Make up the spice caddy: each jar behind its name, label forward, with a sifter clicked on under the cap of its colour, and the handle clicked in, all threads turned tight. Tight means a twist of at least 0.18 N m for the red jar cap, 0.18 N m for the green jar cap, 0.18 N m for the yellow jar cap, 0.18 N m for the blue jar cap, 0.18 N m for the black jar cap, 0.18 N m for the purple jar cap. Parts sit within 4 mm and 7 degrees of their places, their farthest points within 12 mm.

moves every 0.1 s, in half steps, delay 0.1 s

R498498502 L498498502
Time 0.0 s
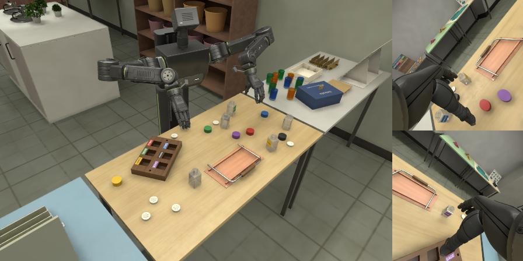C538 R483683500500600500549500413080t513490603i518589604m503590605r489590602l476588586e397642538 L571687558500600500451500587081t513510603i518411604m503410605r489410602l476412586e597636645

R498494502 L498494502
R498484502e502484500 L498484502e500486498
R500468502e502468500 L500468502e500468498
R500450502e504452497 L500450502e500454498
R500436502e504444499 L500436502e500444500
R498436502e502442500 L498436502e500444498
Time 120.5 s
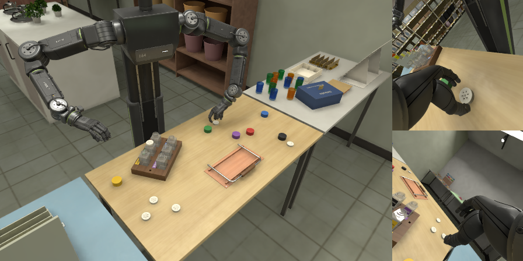C538 R402683466547587482581450469055t513506605i518573606m503573605r490573602l477575592e323623532 L529740579499600500592501539045t512490605i520432605m505432606r492466555l482467550e556636626

L498524502t500495500i500502500m500502499
Lt502482496i499508498m500508497r500500498l501500498
Lt501500500i500501500m500502500r500501500l501500500
Lt501485496i499510498m500509498r500500499l500500499
Lt503471489i498518496m500515495r500500498l500500498
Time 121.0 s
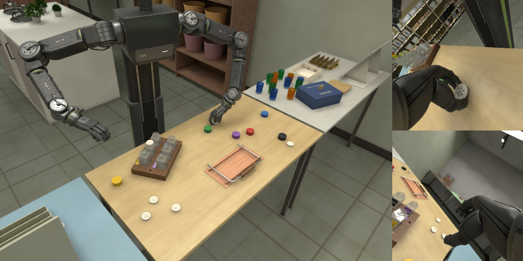C538 R402683466547587482581450469055t513506605i518573606m503573605r490573602l477575592e323623532 L529743579500600500592500539029t513481604i520439605m505440605r492466554l482467549e555638625

Lt504460481i498522493m499519492
Lt504462482r500500498
Li498522493m499519492r500500498l501500498
Lt505466485i497520494m500517493r500500498
Lt504472490i498517496m501514496r500500498l500500498
Lt503480494i498513497m501510497r500500498l500500498
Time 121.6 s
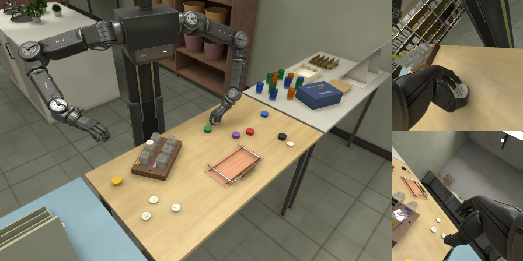C538 R402683466547587482581450469055t513506605i518573606m503573605r490573602l477575592e323623532 L529743579500600500592500539027t512480604i520439605m504441604r492466551l483467546e555638625

Lt502486496i499510498m501507498r500500498
L500494502t501492498i499507499m501504499r500499498l500499498
L498484500t501494499i499505499m501503499
L490466492t501491499i499505499
L476446478500498500500t502484496i499508498m500506498r499499499
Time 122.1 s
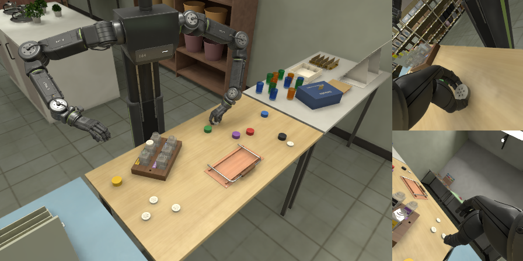C538 R402683466547587482581450469055t513506605i518573606m503573605r490573602l477575592e323623532 L529742578500600500592500539030t512483604i520440605m506441605r492465548l482466543e556636626

L454436457t503476493i499512497m499510497
L430436433500496500500t503474492i498513497m499511496l500499500
L412442414t503473491i498515496m499513495r500499499
L400450402500496500500m500512496
L395456398t503476492i498514496m500511496e502524418
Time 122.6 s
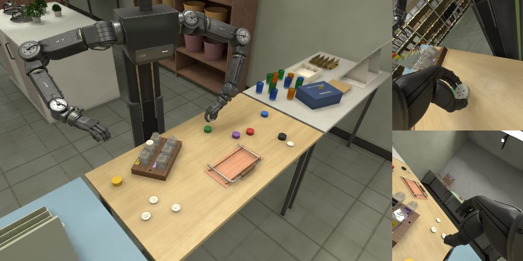C538 R402683466547587482581450469055t513506605i518573606m503573605r490573602l477575592e323623532 L517730567500600500592500540028t512481604i520440605m505442605r491464547l482465543e558634621

L395458396500496500500t502477493i498513497e498528409
L395460396t502479494i499512497m500510497e492532404
L395460398500496500500t502481495m500509497e483536401
L393460399498496500500t502483496i499511498m500508498
L393458399498494500500t501484496i498510498m500507498
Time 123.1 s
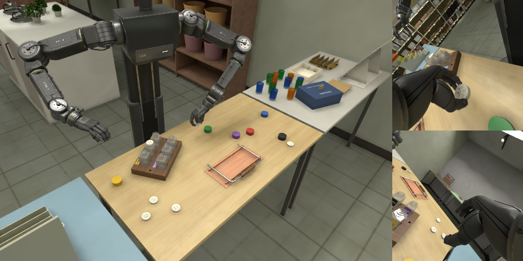C538 R402683466547587482581450469055t513506605i518573606m503573605r490573602l477575592e323623532 L496722546500600501591499542028t513481604i521440605m505442605r491464547l482465543e556641602

L393458397t501485497i498509498
L395460398t501487497i499508498m500506498
L395460398498496500500
L395460398498496500500t502484496
L395458398498494500500t502482496i499509498m500507498e430516388
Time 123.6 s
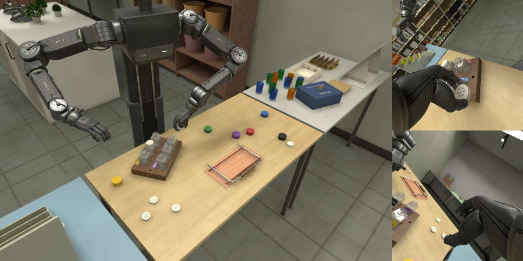C538 R402683466547587482581450469055t513506605i518573606m503573605r490573602l477575592e323623532 L475715525501600500590499544029t512482604i520440605m505442605r491464547l482465543e546648580

L395458398t502480495i499510498m500508497
L395458398t502479494m500509497
L396460400500496502500
L397462400t502482495m500508497
L398472402498496500500
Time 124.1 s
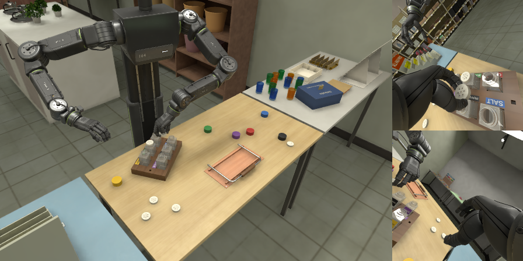C538 R402683466547587482581450469055t513506605i518573606m503573605r490573602l477575592e323623532 L454707503500600501589499547028t512481604i521440605m506442605r491464547l482465543e529649558

L407488410498496500500t502483496
L425514428t502484496
L449530450m499507498
L473538474i498509498
L490532490
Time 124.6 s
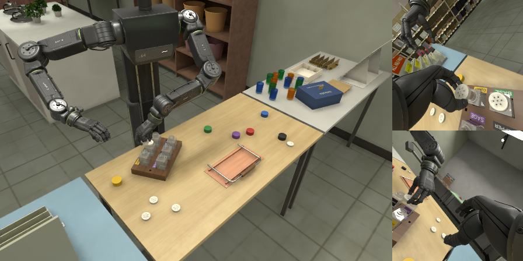C538 R402683466547587482581450469055t513506605i518573606m503573605r490573602l477575592e323623532 L438707487500600501588499548029t513482604i521440605m505442605r491464547l482465543e511650548

hold
L500510502
Lt502482496i499510498
hold
hold
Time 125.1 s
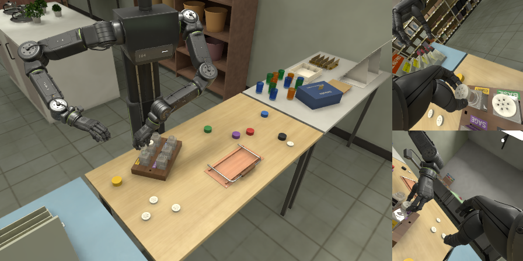C538 R402683466547587482581450469055t513506605i518573606m503573605r490573602l477575592e323623532 L437711486500600500588500548029t513482604i520440606m505441605r491464547l482465543e509651548

hold
Lt502484496m500508497
hold
L503498504t501485497m500507498
Li499509498
L503498504
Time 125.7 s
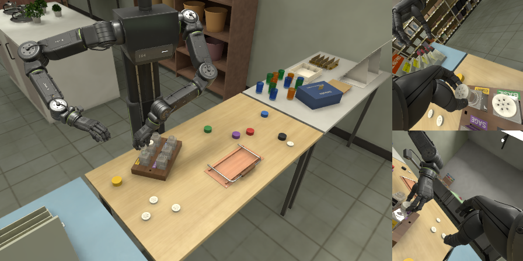C538 R402683466547587482581450469055t513506605i518573606m503573605r490573602l477575592e323623532 L438711486500600500588500548029t513482605i520440606m505442605r491464547l482465543e509651548

L503498504
hold
Lt501487497i499508498m500505498
hold
Lt501488497i499507498
L501504504t501485496i499508498
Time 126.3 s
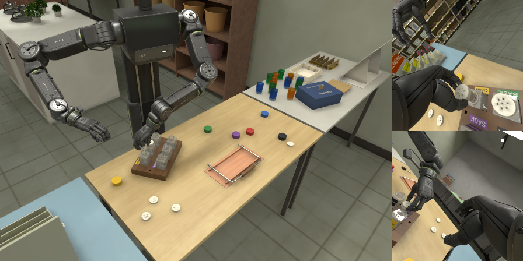C538 R402683466547587482581450469055t513506605i518573606m503573605r490573602l477575592e323623532 L438711486500600500588500548029t513483605i520440605m505442605r491464547l482465543e509651548

L501510504t502482495i498509498m500507498
L501520504t502477494i498511498m500509497
L501526504t502475493i498513497m500511497
L501532504m500511496
L501532504t502478494e486508500
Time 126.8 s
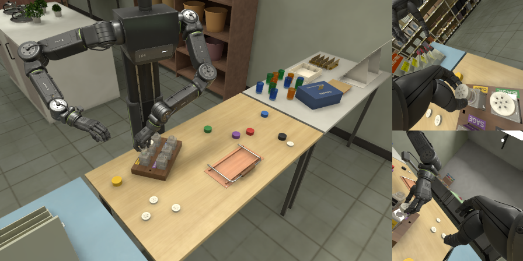C538 R402683466547587482581450469055t513506605i518573606m503573605r490573602l477575592e323623532 L438715487500600500588500548028t513481604i520440606m505442605r491464547l482465543e508653549

L500528502t502481495i499512497m500509497
L500520502t501484496i499510497m500507497
L500512502t501486497i499509498m500506498
Lt501487497i499508498
hold
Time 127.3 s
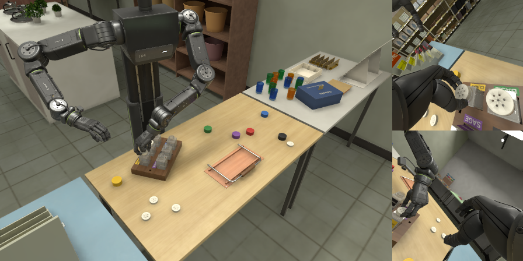C538 R402683466547587482581450469055t513506605i518573606m503573605r490573602l477575592e323623532 L438719487500600500588500548029t513482605i520440605m506442605r491464547l482465543e506654549

Lt501486497
Lt502483496i499509498m500507498
Lt502481495
Lt501490498i499505499m500504499
Lt500501500i499500500m499500500
Li500499500m500499500
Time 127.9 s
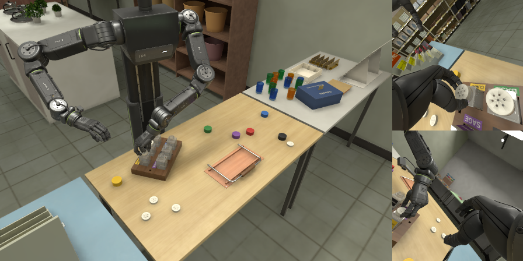C538 R402683466547587482581450469055t513506605i518573606m503573605r490573602l477575592e323623532 L438719487500600500588500548030t513483605i520440605m506441605r491464547l482465543e506654549

Lt500502500i500498500m500498500
Lt500502500i500498500m500498500
Lt500503500i500497500m500497500
Lt500506500i500494500m500492500r500501503l500501502
Lt500504500
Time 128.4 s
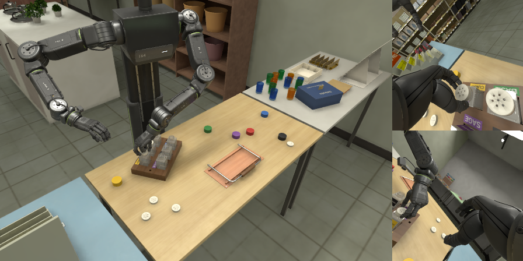C538 R402683466547587482581450469055t513506605i518573606m503573605r490573602l477575592e323623532 L438719487500600500588500548039t512487605i520435605m506437605r491464548l482465543e506654549

Lr500501506l501502504
Lr500501504l500500503
Lr500500503l500500503
Lr500500502
hold
Ll500500501
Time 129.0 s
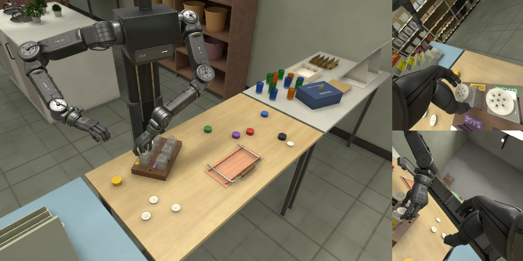C538 R402683466547587482581450469055t513506605i518573606m503573605r490573602l477575592e323623532 L438719487500600500588500548046t512490605i520432605m506432605r492466554l481466549e506654549

L501496504r500500501
L501490506
L499484504498500502500r500501501
L494478503497500505500
L490476500495500507500l501501501
L483474497494500511500
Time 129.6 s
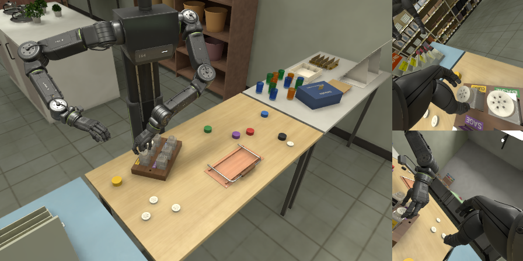C538 R402683466547587482581450469055t513506605i518573606m503573605r490573602l477575592e323623532 L437717487498600499588502548046t512490605i520432605m506432605r492466556l482466549e508654549

L478482492493500515500
L474492488491500518500
L476502490491500518500
L483506493492500514500
L491510497
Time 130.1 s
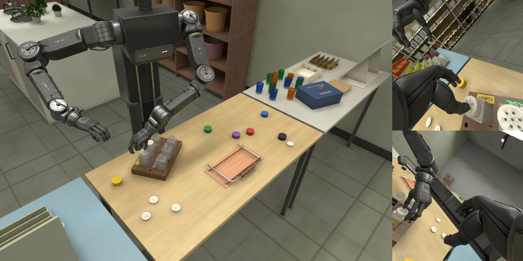C538 R402683466547587482581450469055t513506605i518573606m503573605r490573602l477575592e323623532 L432715484487599493587514548046t512490605i520432605m506432605r492467556l482467550e506656550

L496516501
L498520502
L501524504
L501524504t500499500
L501524504
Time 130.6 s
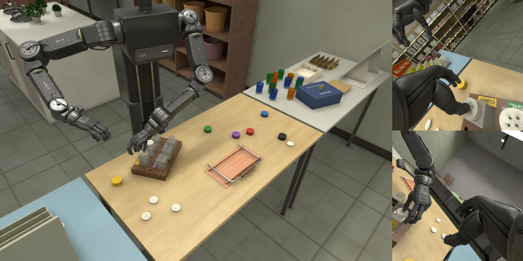C538 R402683467547587482581450469055t513506605i518573606m503573605r490573602l477575592e323623532 L431716484487599493587515548046t512490604i520432605m506432605r492467556l482467550e504657551

L500518502
L502510502t501498501
L502500502
L503490504
L507486507500500500500t501498501
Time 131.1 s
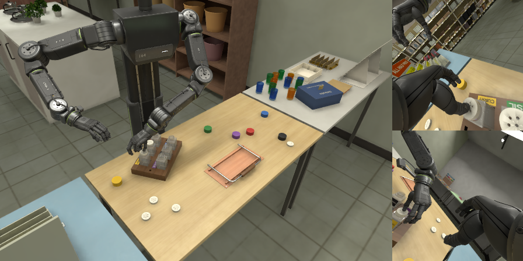C538 R402683466547587482581450469055t513506605i518573606m503573605r490573602l477575592e323623532 L431716484488599493587514548046t513490605i520432605m506432605r492467556l482467550e504656550

L517484513505500491500
L525488518507500485500t500501500
L530500519509500482500
L527510516507500483500
L520520513508500486500e499490492
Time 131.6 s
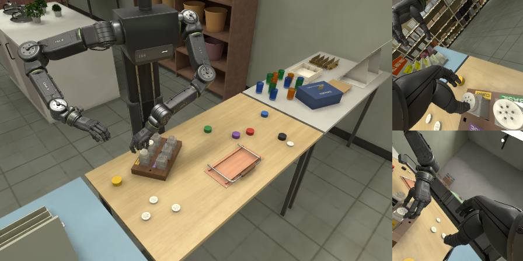C538 R402683466547587482581450469055t513506605i518573606m503573605r490573602l477575592e323623532 L436715486496600498587505548046t513490605i520432605m506432605r492467556l482467550e507654550

L514524510t500495500i500505500m500505500
L507526507503500495500
L505520505i500505500m500505500
Lt500496500i500505500m500505500
Lt500499500i500501500m500501500
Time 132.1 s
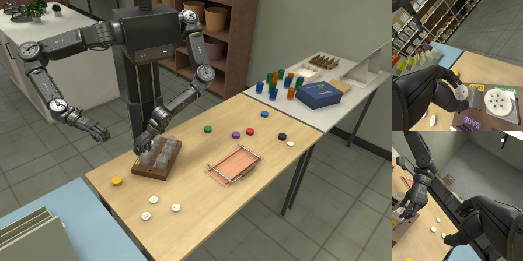C538 R402683466547587482581450469055t513506605i518573606m503573605r490573602l477575592e323623532 L438720487500600500588500548035t513485605i520438605m506438605r492467556l482467550e507654549

L500502502t500489498i499505499m500505499r500500499l500500499
L500498502t502476493i499511497m499510496r500500498l500500498
L500496502t503468487i498517495m499515494r500500497
L500492502t503472490i498515496m499513495l501500498
L500488502t502475492m500513496r500500498l501499498
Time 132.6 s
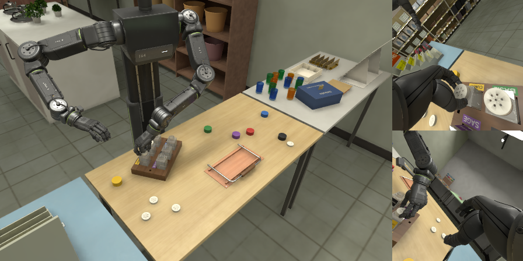C538 R402683466547587482581450469055t513506605i518573606m503573605r490573602l477575592e323623532 L438720487500600500588500548028t513480604i520439605m504440604r492467553l482467548e506654549

L501488504t502478493i499513497m500511496r500500498
Lt501482495i499511498m500508498r500500498l500500498
Lt500487497i500508499m500506499r500500498l500500498
L500496502t500491498i499506499m500504499r500500498
Lt500494499i500505499m501503499r500500498l500500498
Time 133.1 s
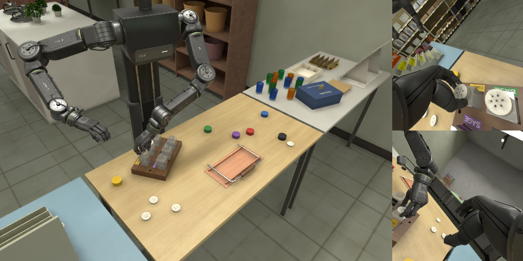C538 R402683466547587482581450469055t513506605i518573606m503573605r490573602l477575592e323623532 L438719487500600500588500548030t512482604i520439605m505440605r492467550l482466545e507654549

Lt500495499i499504499r500499499l500499499
Lt501495499m500502499
Lt501492498i499505499m500503499r500498500
L501498504t501488498i499507499m500505499r500499499
L501502504t502482496i499509498m500508498
